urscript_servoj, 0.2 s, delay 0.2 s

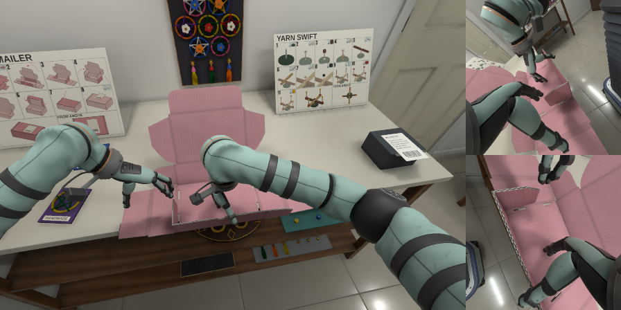R joints 71 20 -57 89 94 -120 84, 456 16 817, -39 -30 -87, 77 41 -49, 81, tips 13 -10 103, 18 88 105, 3 89 105. L joints 41 54 -21 109 114 -97 5, 461 200 871, -11 1 -99, -34 94 5, 81, tips 13 10 103, 18 -89 104, 3 -90 105. Torso joints 196. Base. Head 0 35. Camera 173 0 1318, 70 0 -72, 0 -100 0
servoj([1.2440, 0.3412, -1.0021, 1.5522, 1.6470, -2.1024, 1.4688]) # right
rq_move(0) # right
set_thumb([0.013, -0.010, 0.103]) # right
set_index([0.018, 0.088, 0.105]) # right
set_middle([0.003, 0.089, 0.105]) # right
servoj([0.7116, 0.9464, -0.3631, 1.8968, 1.9959, -1.6925, 0.0789]) # left
rq_move(0) # left
set_thumb([0.013, 0.010, 0.103]) # left
set_index([0.018, -0.089, 0.104]) # left
set_middle([0.003, -0.090, 0.105]) # left
set_torso([0.196])
set_base([0.000, 0.000, 0.0000])
set_head([-0.0016, 0.6159])

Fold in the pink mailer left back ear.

servoj([1.2390, 0.3309, -1.0046, 1.5190, 1.6521, -2.0987, 1.4459]) # right
set_thumb([0.013, -0.006, 0.104]) # right
set_index([0.018, 0.090, 0.104]) # right
set_middle([0.003, 0.113, 0.097]) # right
servoj([0.7378, 0.9435, -0.2843, 1.5649, 2.0822, -1.7706, -0.1954]) # left
set_index([0.018, -0.090, 0.104]) # left
set_middle([0.003, -0.089, 0.105]) # left
set_base([0.000, 0.000, -0.0001])
